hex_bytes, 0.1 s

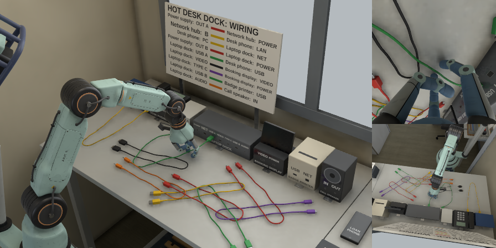R -72 1163 1436, 16 98 8, 86 -18 47, 31, tips 0 29 102, 19 11 147, -18 11 146. Base. Camera 1179, -4 58 81, 100 7 0

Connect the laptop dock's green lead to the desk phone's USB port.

800800800800800800CD78008008007C77E38028347D5801800800800
